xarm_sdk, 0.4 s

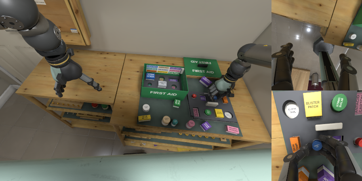R 482 -515 897, -14 1 -99, 15 99 -1, 25, tips 0 -21 145, 23 14 146, 0 22 147, -23 14 146. L 408 210 1142, 0 0 -100, 0 -100 0, 126, tips 0 76 145, 23 -74 147, 0 -74 147, -23 -74 147. Base. Camera 125 -4 1543, 55 -2 -83, -4 -100 0
right.set_servo_cartesian([481.6, -514.5, 896.6, -179.6, -7.9, 171.4])
right.set_gripper_position(170)
right.move_thumb(0.0, -21.3, 145.2)
right.move_index(23.0, 14.3, 145.8)
right.move_middle(0.0, 21.6, 147.3)
right.move_ring(-23.0, 13.6, 145.7)
left.set_servo_cartesian([407.9, 209.8, 1141.7, 179.9, 0.1, 0.0])
left.set_gripper_position(850)
left.move_thumb(0.0, 75.7, 144.9)
left.move_index(23.0, -74.1, 146.5)
left.move_middle(0.0, -74.1, 146.5)
left.move_ring(-23.0, -74.1, 146.5)
base.move(0.0, 0.0, 0.0)

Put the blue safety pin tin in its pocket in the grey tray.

right.set_servo_cartesian([482.0, -515.6, 895.2, -179.5, -8.0, 171.4])
right.set_gripper_position(162)
right.move_thumb(0.0, -21.9, 145.1)
right.move_index(23.0, 13.6, 145.8)
right.move_middle(0.0, 22.7, 147.3)
right.move_ring(-23.0, 12.4, 145.5)
left.set_servo_cartesian([408.5, 209.3, 1141.7, 179.9, 0.2, 0.0])
base.move(-0.1, -0.2, 0.0)
